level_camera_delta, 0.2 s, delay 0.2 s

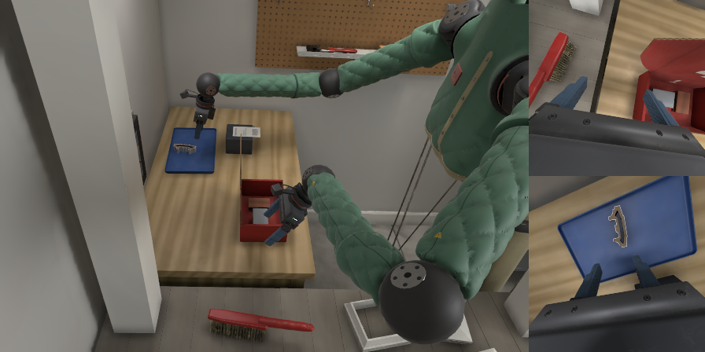R -209 876 1379, -21 98 1, 7 1 100, 56. L 62 831 823, -57 82 -1, -3 0 100, 100. Base. Camera 1771, 4 62 79, 100 -6 0

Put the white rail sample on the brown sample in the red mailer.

R441546524501503501500 L500500500500500500500 B500500500
